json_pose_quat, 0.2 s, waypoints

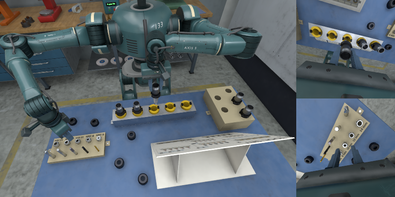R 428 -391 111, 0 -1 -100, -71 -70 0, 34. L 322 15 233, 1 1 -100, 0 -100 -1, 32. Base. Camera 760 -64 690, -64 6 -77, 13 99 -3
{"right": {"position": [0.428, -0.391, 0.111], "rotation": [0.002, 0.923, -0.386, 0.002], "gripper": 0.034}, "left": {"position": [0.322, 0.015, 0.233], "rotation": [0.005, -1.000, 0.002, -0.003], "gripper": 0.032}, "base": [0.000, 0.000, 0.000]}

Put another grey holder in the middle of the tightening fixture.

{"right": {"position": [0.428, -0.390, 0.111]}, "left": {"position": [0.324, 0.006, 0.231], "rotation": [0.003, -1.000, 0.002, -0.004], "gripper": 0.021}}
